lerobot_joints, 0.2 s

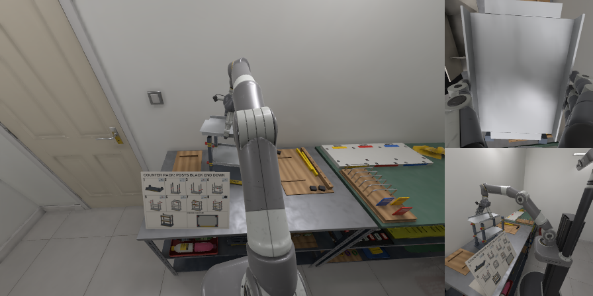R joints 0 37 -16 52 -19 111 -26, 718 -58 373, 4 13 -99, 92 -38 -1, 152, tips 0 -105 168, 30 103 170, 0 104 170, -30 104 169. Torso joints 785. Base. Camera 24 137 805, 75 -17 -64, -22 -97 0
{"j1.pos": 0.4, "j2.pos": 37.0, "j3.pos": -15.9, "j4.pos": 52.4, "j5.pos": -18.6, "j6.pos": 110.9, "j7.pos": -26.4, "grip.pos": 100, "thumb_x.pos": 0.0, "thumb_y.pos": -104.8, "thumb_z.pos": 168.4, "index_x.pos": 30.3, "index_y.pos": 102.7, "index_z.pos": 169.7, "middle_x.pos": 0.0, "middle_y.pos": 103.8, "middle_z.pos": 169.9, "ring_x.pos": -30.3, "ring_y.pos": 104.3, "ring_z.pos": 168.7, "t1.pos": 785.4, "forward.pos": 0.0, "left.pos": 0.0, "turn_left.pos": 0.0}

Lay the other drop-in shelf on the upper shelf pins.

{"j1.pos": 0.5, "j2.pos": 36.7, "j3.pos": -16.1, "j4.pos": 52.8, "j5.pos": -18.8, "j6.pos": 110.8, "j7.pos": -26.5, "grip.pos": 100, "thumb_x.pos": 0.0, "thumb_y.pos": -85.4, "thumb_z.pos": 177.6, "index_x.pos": 30.3, "index_y.pos": 93.5, "index_z.pos": 174.1, "middle_x.pos": 0.0, "middle_y.pos": 90.8, "middle_z.pos": 176.3, "ring_x.pos": -30.3, "ring_y.pos": 95.2, "ring_z.pos": 173.1, "t1.pos": 785.5, "forward.pos": 0.0, "left.pos": 0.0, "turn_left.pos": 0.0}
